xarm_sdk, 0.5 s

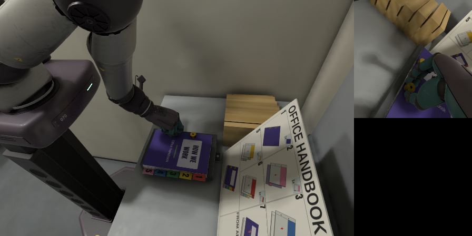R 349 134 61, 0 2 -100, 99 11 0, 12, tips 14 31 124, 23 58 126, 6 59 125, -10 40 60, -21 40 54. Base. Camera 535 -267 586, -25 64 -72, 97 22 -13
arm.set_servo_cartesian([349.0, 134.5, 61.5, -179.9, -0.9, 96.5])
arm.set_gripper_position(110)
arm.move_thumb(13.8, 31.0, 124.3)
arm.move_index(23.3, 58.0, 125.6)
arm.move_middle(6.1, 58.9, 124.7)
arm.move_ring(-9.5, 40.2, 59.9)
arm.move_little(-20.9, 39.5, 54.4)
base.move(0.0, 0.0, 0.0)

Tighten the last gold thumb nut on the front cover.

arm.set_servo_cartesian([348.6, 133.4, 60.9, -180.3, -0.1, 27.7])
arm.set_gripper_position(0)
arm.move_thumb(16.9, 46.0, 120.3)
arm.move_index(22.1, 51.8, 123.6)
arm.move_middle(5.9, 54.7, 122.6)
arm.move_ring(-10.0, 40.6, 57.3)
arm.move_little(-20.8, 40.1, 52.4)
base.move(0.0, 0.1, 0.0)
